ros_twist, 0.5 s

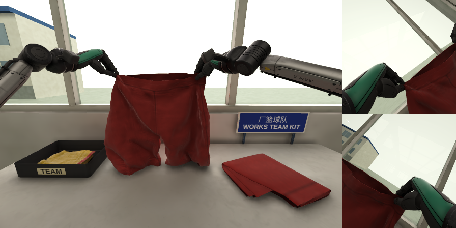R 766 -105 1228, 74 30 -61, 59 15 79, 0, tips 16 42 125, 22 55 127, 5 51 127, -13 47 122, -28 49 109. L 769 223 1239, 72 -39 -57, -50 27 -82, 0, tips 15 -41 125, 23 -53 126, 2 -47 124, -12 -47 122, -28 -49 109. Base. Head 0 -2. Camera 226 0 1213, 97 0 -25, 0 -100 0

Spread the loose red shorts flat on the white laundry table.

right_twist: {linear: {x: -0.057, y: 0.001, z: -0.058}, angular: {x: -0.01, y: 0.10, z: 0.00}}
right_gripper: {position: 0.000}
right_thumb: {thumb_x: 0.000, thumb_y: 0.000, thumb_z: 0.000}
right_index: {index_x: 0.000, index_y: 0.000, index_z: 0.000}
right_middle: {middle_x: 0.000, middle_y: 0.000, middle_z: 0.000}
right_ring: {ring_x: 0.000, ring_y: 0.000, ring_z: 0.000}
right_little: {little_x: 0.000, little_y: 0.000, little_z: 0.000}
left_twist: {linear: {x: -0.058, y: 0.002, z: -0.059}, angular: {x: 0.03, y: 0.08, z: 0.00}}
left_gripper: {position: 0.000}
left_thumb: {thumb_x: 0.000, thumb_y: 0.000, thumb_z: 0.000}
left_index: {index_x: 0.000, index_y: 0.000, index_z: 0.000}
left_middle: {middle_x: 0.000, middle_y: 0.000, middle_z: 0.000}
left_ring: {ring_x: 0.000, ring_y: 0.000, ring_z: 0.000}
left_little: {little_x: 0.000, little_y: 0.000, little_z: 0.000}
cmd_vel: {linear: {x: 0.000, y: 0.000}, angular: {z: 0.000}}
head: {pan: 0.00, tilt: 0.00}
